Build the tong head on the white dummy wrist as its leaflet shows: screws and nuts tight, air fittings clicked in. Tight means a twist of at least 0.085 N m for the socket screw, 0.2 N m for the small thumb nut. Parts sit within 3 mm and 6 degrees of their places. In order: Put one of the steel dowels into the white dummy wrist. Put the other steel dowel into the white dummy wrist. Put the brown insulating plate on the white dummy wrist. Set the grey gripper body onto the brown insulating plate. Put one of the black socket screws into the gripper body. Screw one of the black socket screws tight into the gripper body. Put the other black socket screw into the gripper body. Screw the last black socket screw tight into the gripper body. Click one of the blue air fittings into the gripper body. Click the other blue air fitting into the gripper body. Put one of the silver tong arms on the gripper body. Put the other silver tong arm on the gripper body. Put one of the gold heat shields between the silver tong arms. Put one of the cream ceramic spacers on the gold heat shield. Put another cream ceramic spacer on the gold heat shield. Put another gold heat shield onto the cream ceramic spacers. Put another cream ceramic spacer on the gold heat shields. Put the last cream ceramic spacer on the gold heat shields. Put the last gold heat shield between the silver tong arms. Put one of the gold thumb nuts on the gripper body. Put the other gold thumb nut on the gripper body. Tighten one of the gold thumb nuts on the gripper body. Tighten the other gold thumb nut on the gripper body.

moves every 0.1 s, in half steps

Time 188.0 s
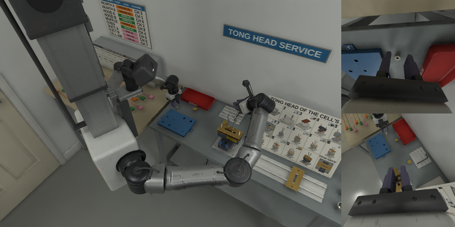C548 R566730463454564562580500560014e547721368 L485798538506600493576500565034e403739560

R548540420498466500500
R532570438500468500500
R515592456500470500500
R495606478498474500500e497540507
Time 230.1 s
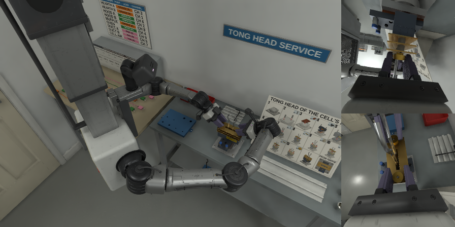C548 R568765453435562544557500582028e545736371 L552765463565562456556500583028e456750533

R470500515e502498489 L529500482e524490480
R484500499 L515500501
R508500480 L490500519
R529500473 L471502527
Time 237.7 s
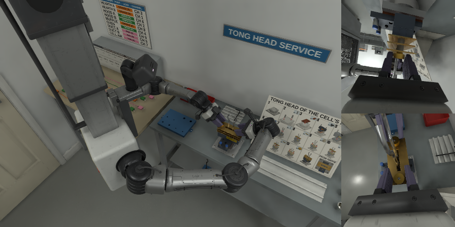C548 R568765453435562544557500582031e545736370 L550765465565561455557500582028e455750534

L514500491
hold
L506500499
hold
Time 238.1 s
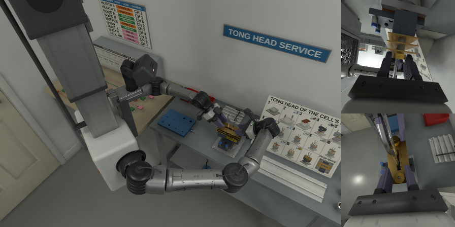C548 R568765453435562544557500582031e545736370 L552765464565561455557500582032e457750533

hold
L500500500
hold
hold
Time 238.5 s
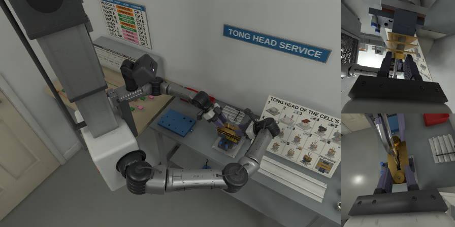C548 R568765453435562544557500582031e545736370 L552765464565561455557500582032e457750533

L514500497500500500496
L521500493
L503498503
L479498519e480494523
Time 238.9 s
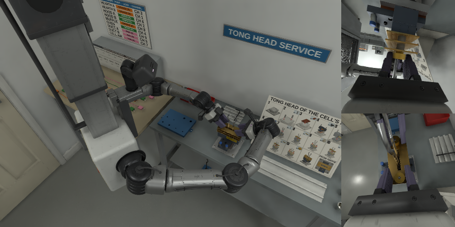C548 R568765452435562544557500582031e545736370 L553765463565561455557500582028e458750532

L473500516
L482500502
L506502482
L529500471
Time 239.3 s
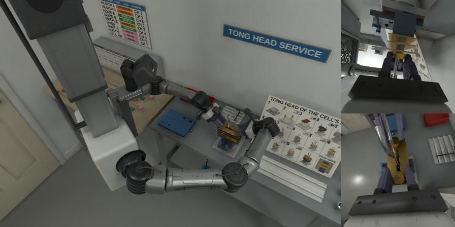C548 R568765453435562544556500583031e545736370 L551765464565561455556500583028e456749534

L531500481
L516500501
L492502518
L471500527
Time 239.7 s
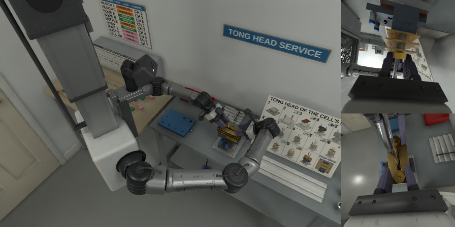C548 R568765452435562544557500582031e545736370 L553765463565561455557500582028e459749532

L467502519
L482500502
L508500482
L531500473
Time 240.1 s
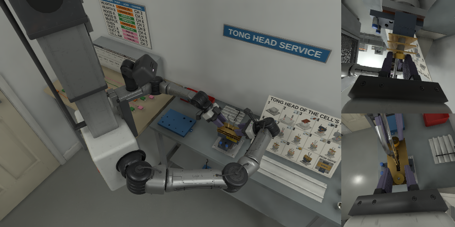C548 R568765453435562544556500583031e545736370 L551765464565562455556500583028e456750534

L531500481
L516500501
L490500521
L469500527
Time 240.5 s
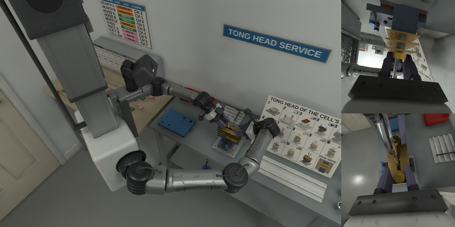C548 R568765452435562544557500582031e545736370 L553765463565561455557500582028e459749532

L469502519
R498500502502500500500 L482500502500500500504
L502498491
L512498491500500500500
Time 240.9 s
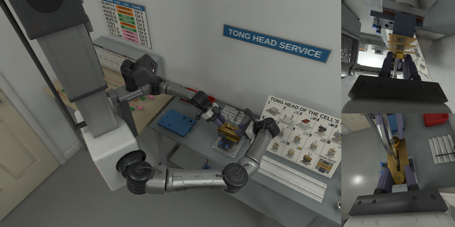C548 R568765453435562545557500582031e545736369 L551765464565561455557500582028e456750534

L513500495
hold
hold
L498500500
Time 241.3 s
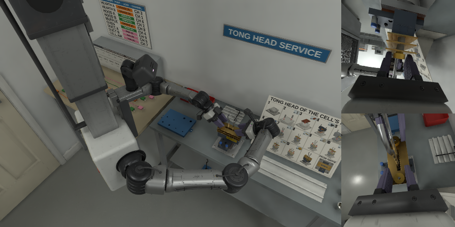C548 R568765453435562545557500582031e545736369 L552765464565561455557500582032e457750533

hold
hold
hold
R498500498500472500500 L502502502500472502500
R497500497500446500500 L503500505500446502500
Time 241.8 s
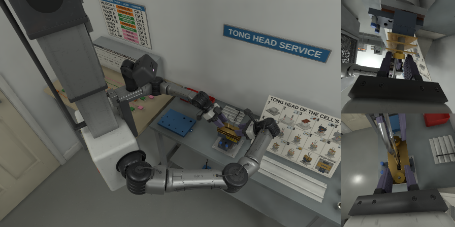C548 R568765452433562541551500586031e545736372 L552765464567562460551500586032e457750533

R498498498500448500500 L503498503500448500500
R498500498498466500500 L501498504500466498500
R499500496498476500500 L500500500500476498500
R498500498500478500500 L500500500500478500500
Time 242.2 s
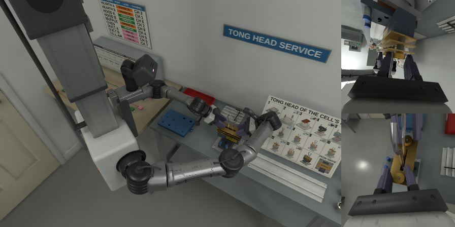C548 R568765452424561520525500597031e543733386 L552765465576561480525500597032e459754529

R500500498500478500500 L500500502500478500500
R496502499498476500500e491472545 L501500504500480500500
R498500498500480500468e493456542 L500500502502480500468
R502498498500488500500
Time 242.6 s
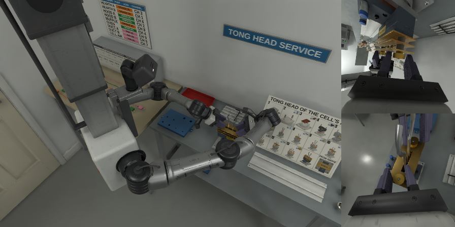C548 R567765451421561508510500600031e542728395 L552765466578562492510500600032e460755527

L502500498500496500500
R500502500
L498500500
hold
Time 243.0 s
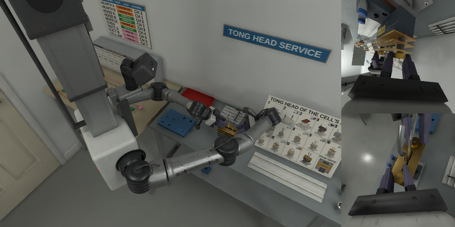C548 R567765451421561506508500600024e541727397 L552765465579561494508500600024e461755526

R500502500500506498500 L498500498500506500500
R503504503500534498500 L499502496500534502500
R503504505500566498500e532492374 L496502493500564502500
R502502508500580500500 L496502491500578500500
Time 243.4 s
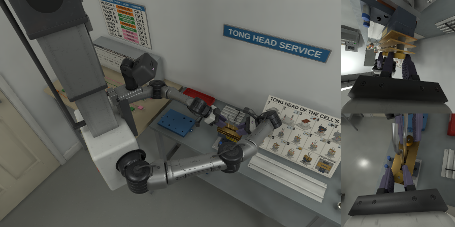C548 R568765452425562523529500596023e545726384 L552765465575562476530500595023e459752530

R502502508500578500500 L492502493500578500500
R501502506500572500500 L493500495500570500500
R501500504500548502500 L493500497500546498500
L496500501
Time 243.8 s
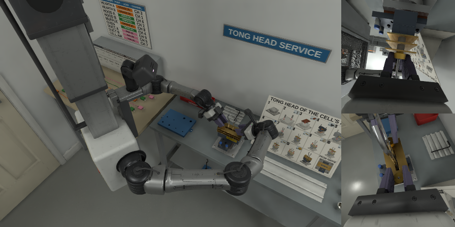C548 R569765453443562554568500573023e546726363 L552765463558562446568501573023e458747534

hold
hold
R501502504500534500500 L496502501502532500500
R503502505500562500500 L494502499502562500500
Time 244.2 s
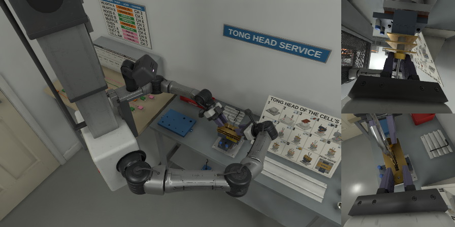C548 R569765453447562558574500568023e546725360 L551765463553562442573500568023e458747533

R505500505500564500500e493480430 L493500497500566500500
R502500502500538502500 L496500499500540500500
R500500502500516502500
R500500500
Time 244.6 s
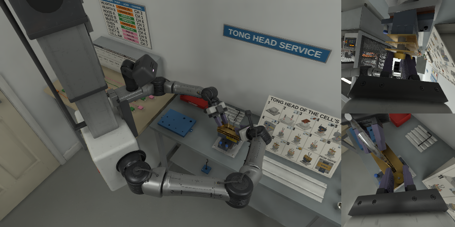C548 R569765454465561571590500544024e545723351 L550765463535562429590500544024e461748530

hold
R500500500500502500515 L498500502500502500514
R500500500500502500512 L500500502500502500512
hold
hold
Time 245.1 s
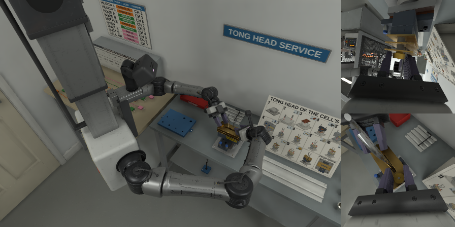C548 R569765454465561571590500544026e545723351 L551765463534562429590500544031e461748530

hold
hold
R503496495 L497496505
R508484482 L490484519
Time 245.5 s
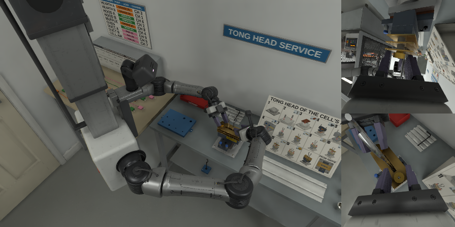C548 R569764453466561571590500543036e545723350 L550764464534562429590500543036e461748530

R518472470498498500524 L482470532500498500524
R525460464498490500500 L477460538500490500500
R532452467500476500500 L471452535500476500500
R538444476500458500500 L461444527500460500500
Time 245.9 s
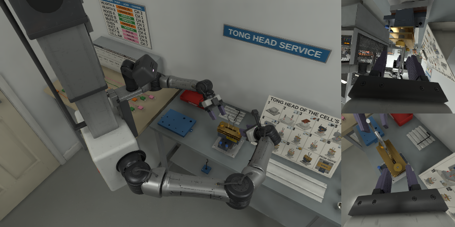C548 R575756446458562567585500553038e545720349 L545756471542562433584500554055e455744537

R544440485500448500500 L455440520500448500500
R545442488500446500500 L454442516500448500500
R538448488500454500500 L461448517500456500500
R527460484500466500500 L471458516498468500500
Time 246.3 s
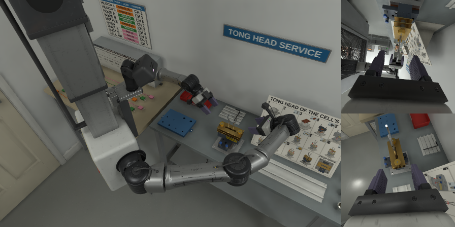C548 R583745443440561551564500577060e546717369 L537745474561562450564500577060e446734546

R517472484500480500500 L481472516498480500500
R508486490498490500500 L491486508
L498496502500498500500
hold
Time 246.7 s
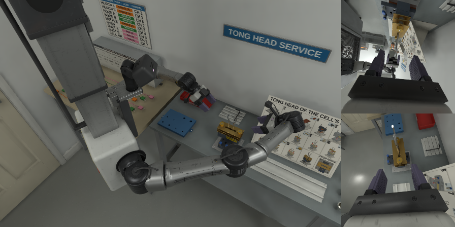C548 R585741441435562545557500582060e546716377 L535742476565561455557500582060e444732548

hold
hold
hold
hold
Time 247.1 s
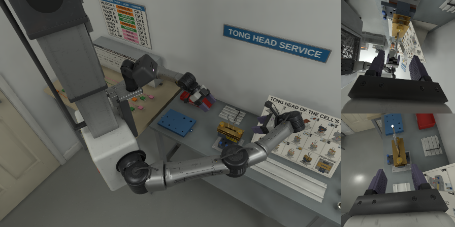C548 R585741441435562545557500582060e546716377 L535742476565561455557500582060e444732548

hold
hold
hold
hold
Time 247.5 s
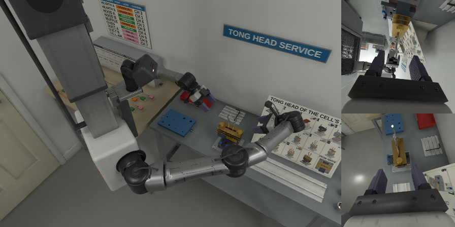C548 R585742441435562545557500582060e546716377 L535742476565561455557500582060e444732548

done
